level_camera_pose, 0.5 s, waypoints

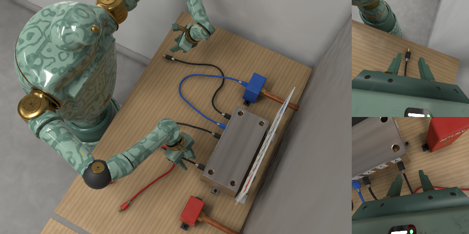R 82 1475 422, 39 87 -30, -62 1 -79, 44. L 31 1465 941, -51 84 19, 35 0 94, 44. Base. Camera 2415, 2 92 38, 100 -2 0
R521869356539587470438501421044 L508866485449584519535500594044 B500500500

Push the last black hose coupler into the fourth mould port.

R492865339505586449401500490044 L507874485449584519535500594044
